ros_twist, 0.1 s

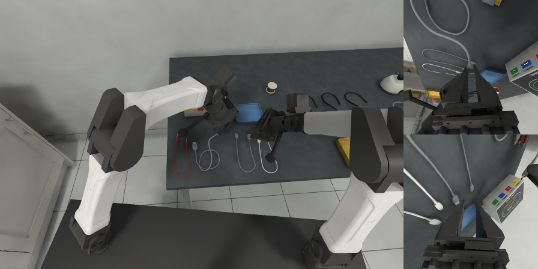R 455 -149 56, 42 57 -70, 19 70 69, 24. L 431 -23 96, 20 -38 -90, 82 57 -6, 14. Camera 24 6 693, 55 4 -84, 8 -100 0

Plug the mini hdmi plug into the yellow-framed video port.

right_twist: {linear: {x: -0.021, y: 0.098, z: 0.060}, angular: {x: 0.68, y: -0.12, z: 0.05}}
right_gripper: {position: 0.024}
left_twist: {linear: {x: -0.018, y: 0.021, z: 0.009}, angular: {x: -0.05, y: -0.01, z: -0.90}}
left_gripper: {position: 0.004}
